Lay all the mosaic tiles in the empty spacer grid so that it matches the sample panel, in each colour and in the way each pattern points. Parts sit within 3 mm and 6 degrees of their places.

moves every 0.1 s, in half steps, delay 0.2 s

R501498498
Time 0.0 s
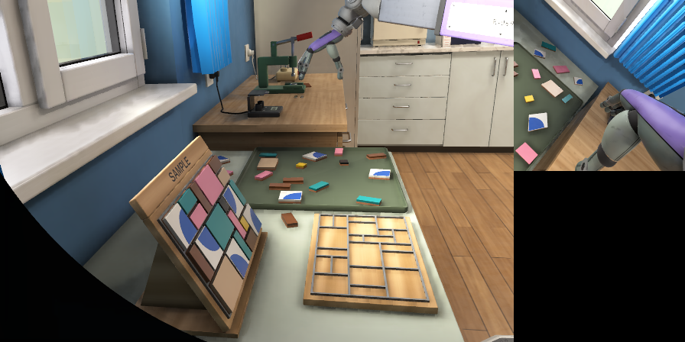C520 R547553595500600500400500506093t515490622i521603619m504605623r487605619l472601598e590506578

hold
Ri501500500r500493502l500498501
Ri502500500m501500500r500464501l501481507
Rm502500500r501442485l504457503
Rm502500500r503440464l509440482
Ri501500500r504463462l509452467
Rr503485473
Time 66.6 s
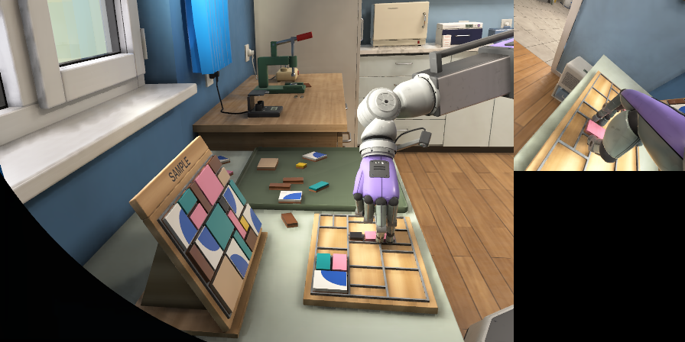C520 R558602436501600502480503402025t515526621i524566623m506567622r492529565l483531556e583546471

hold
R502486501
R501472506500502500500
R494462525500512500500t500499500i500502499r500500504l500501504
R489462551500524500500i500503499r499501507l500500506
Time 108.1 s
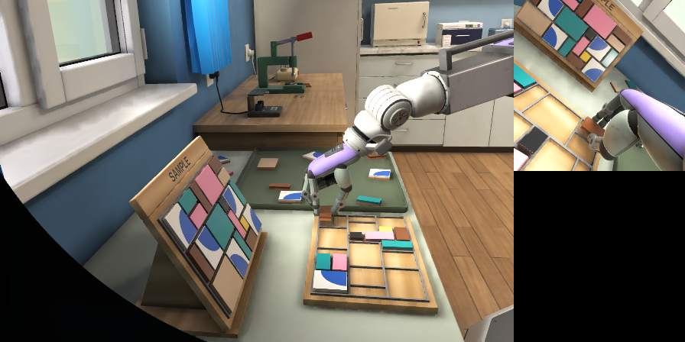C520 R534599458498600498401498512018t515530622i523563623m506563623r492529565l483531556e586545468

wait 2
R503504500506500509500
R504508501512502518500
R504510501510500514500
R503508502
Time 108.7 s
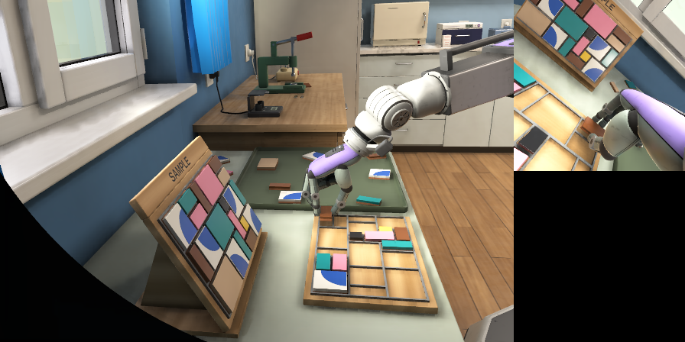C520 R534600458496600500401496512018t515530622i523563623m506563623r492529565l483531556e587546467

R503504500
R504500498
R502500501494502491500
R498502503488500482500
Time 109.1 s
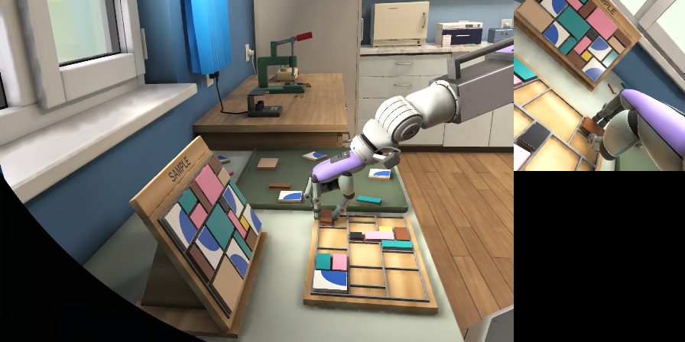C520 R534602458490599504401490512018t515530622i523563623m506563623r492529565l483531556e590549465

R497502505490500486500
Rt500509497i500496499m500495498
R502498501t500503499i500499499m500499499r500500499
Rt501500500i500501500m500501500r500500499
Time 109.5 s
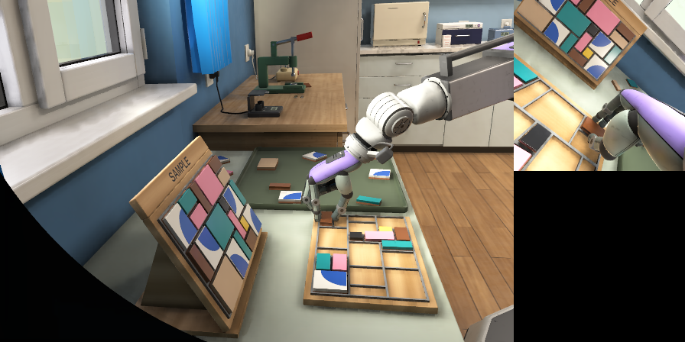C520 R534602458498600499401498513018t515529622i523563623m506563623r492529565l483531556e586548467

Rt501500500r499500500
Rt500499500i500501500m500501500r499500500
Ri500501500m500501500r500500499
Rt500497500i500503500m500504500r500500499
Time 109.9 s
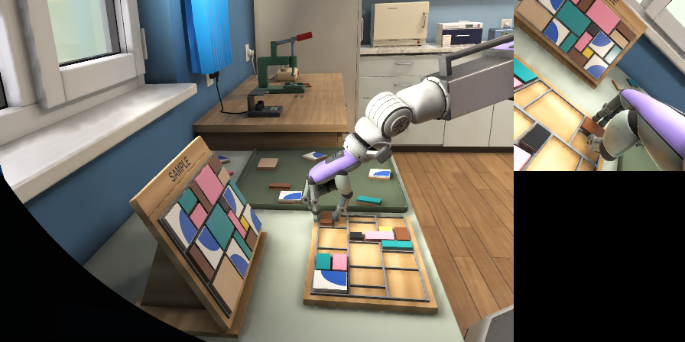C520 R534602458498600499401498513021t515528622i524564623m506564623r492529565l483531556e586548467

Rt500497500i500504500m500504500
Rt500498500i500504500m500504500r500500503l500500502
Rt500500499r499501507l499500508
Rt500501500r499501506l499500506
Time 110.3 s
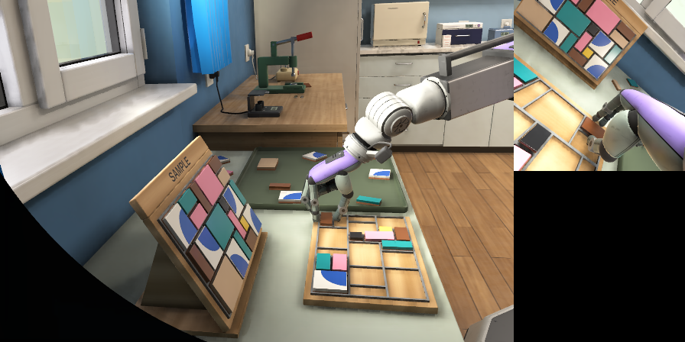C520 R534602458498600499401498513025t515526622i524566623m506567623r492529565l483531557e586548467

Rl499501509
Rr500501503
Rr500501503l500501506
Rr500501503
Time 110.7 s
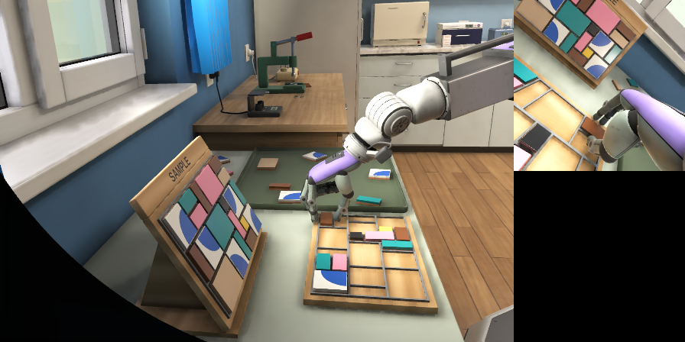C520 R534602458498600499401498513029t515526622i524569623m506569623r491530572l482531564e586548467

R502496501r500501503
R502484501l500501502
R503470507
R504464529500504500500r500500501
